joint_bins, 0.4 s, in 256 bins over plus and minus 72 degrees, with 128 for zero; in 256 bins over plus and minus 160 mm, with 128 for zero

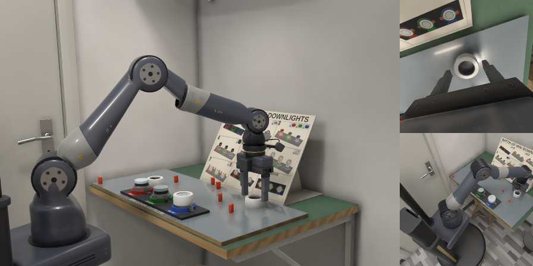R joints 38 50 61 0 70 -22, 506 -343 49, 0 0 -100, -26 -97 0, 75. Torso joints 425. Base. Camera -649 -1051 453, 78 61 -16, 61 -79 -3

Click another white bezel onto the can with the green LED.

128 129 129 128 126 128 173 128 128 128 128
